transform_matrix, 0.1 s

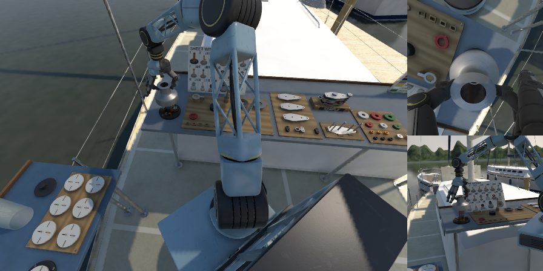R 788 -97 186, 1 0 -100, 34 94 0, 54, tips 0 -43 171, 30 102 174, 0 34 165, -30 95 176. Base. Camera 2 161 771, 50 -34 -79, -56 -83 0
matrix: -0.942 0.336 0.006 0.788 0.336 0.942 -0.005 -0.097 -0.007 -0.002 -1.000 0.186; gripper: 0.054; thumb: 0.000 -0.043 0.171; index: 0.030 0.102 0.174; middle: 0.000 0.034 0.165; ring: -0.030 0.095 0.176
base: 0.000 0.000 0.000

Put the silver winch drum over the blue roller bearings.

matrix: -0.942 0.337 0.008 0.788 0.337 0.942 -0.005 -0.097 -0.009 -0.002 -1.000 0.170; gripper: 0.039; thumb: 0.000 -0.025 0.165; index: 0.030 0.108 0.170; middle: 0.000 0.010 0.155
